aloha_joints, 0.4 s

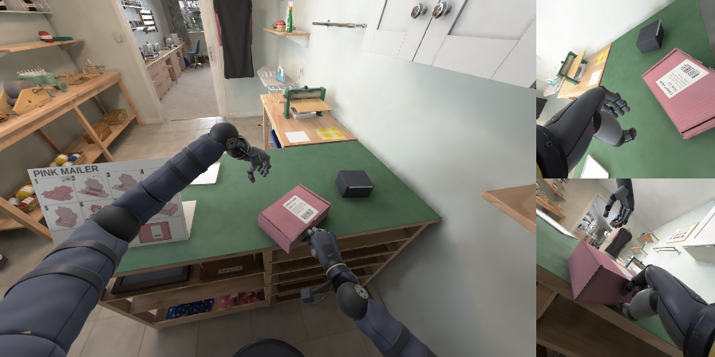R joints -18 33 -26 127 -45 -33 66, 447 -161 40, 66 11 -74, 73 12 67, 3, tips 15 33 124, 16 60 125, 6 44 75, -10 40 66, -21 39 60. L joints 67 18 -56 86 57 -76 4, 614 4 186, 5 5 -100, -65 76 0, 34, tips 15 -23 125, 21 -71 126, 4 -71 125, -13 -72 122, -28 -74 109. Torso joints 736. Base. Head -3 42. Camera 134 -5 605, 74 -4 -67, -5 -100 0
[1.171, 0.321, -0.984, 1.494, 1.000, -1.322, 0.073, 0.35, 0.015, -0.023, 0.125, 0.021, -0.071, 0.126, 0.004, -0.071, 0.125, -0.013, -0.072, 0.122, -0.028, -0.074, 0.109, -0.322, 0.581, -0.460, 2.211, -0.780, -0.572, 1.145, 0.03, 0.015, 0.033, 0.124, 0.016, 0.060, 0.125, 0.006, 0.044, 0.075, -0.010, 0.040, 0.066, -0.021, 0.039, 0.060, 0.736, 0.000, 0.000, 0.000, -0.053, 0.731]

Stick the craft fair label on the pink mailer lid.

[1.170, 0.321, -0.983, 1.492, 1.001, -1.322, 0.072, 0.36, 0.015, -0.022, 0.124, 0.021, -0.072, 0.126, 0.004, -0.071, 0.125, -0.012, -0.072, 0.122, -0.028, -0.074, 0.109, -0.315, 0.581, -0.464, 2.209, -0.773, -0.574, 1.141, 0.04, 0.015, 0.034, 0.124, 0.015, 0.062, 0.126, 0.006, 0.044, 0.075, -0.010, 0.040, 0.067, -0.021, 0.039, 0.060, 0.736, 0.000, 0.000, 0.000, -0.053, 0.731]
